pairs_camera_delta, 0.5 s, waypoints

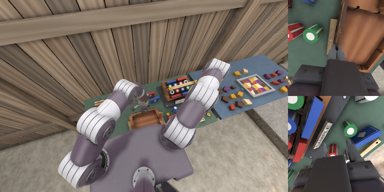R 399 35 919, 0 52 85, 88 41 -25, 57. L -4 125 888, 1 52 85, 31 81 -50, 5. Base. Camera 904, 0 -52 -85

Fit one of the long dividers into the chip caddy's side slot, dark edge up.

R: position x=+0 y=+0 z=+0 | L: position x=+0 y=+6 z=+9 rotation rx=+0.0 ry=-0.1 rz=+0.5 grip=+15
